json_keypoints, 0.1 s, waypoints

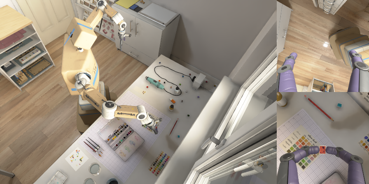R 531 -565 94, 42 1 -91, 1 -100 0, 13, tips 0 -16 130, 0 14 131. L 369 290 192, 0 0 -100, -34 -94 0, 126, tips 0 75 146, 0 -74 147. Base. Camera 279 -1060 1406, 11 54 -84, 99 -16 2
{"right": {"points": [480.1, -566.1, 202.7, 530.8, -548.5, 94.2, 531.3, -581.5, 94.0], "thumb": [0.0, -15.8, 129.7], "index": [0.0, 13.8, 130.6]}, "left": {"points": [369.6, 289.8, 312.3, 344.4, 221.4, 192.2, 394.5, 358.7, 192.5], "thumb": [0.0, 74.6, 146.0], "index": [0.0, -74.1, 146.5]}, "base": [0.0, 0.0, 0.000]}

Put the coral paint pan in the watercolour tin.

{"right": {"points": [482.0, -564.7, 203.5, 532.1, -548.5, 94.5, 532.3, -579.3, 94.4], "thumb": [0.0, -14.9, 129.4], "index": [0.0, 12.2, 130.1]}, "left": {"points": [369.7, 291.2, 311.9, 344.8, 222.4, 192.0, 394.8, 359.7, 191.9]}, "base": [-12.4, 6.8, -0.185]}
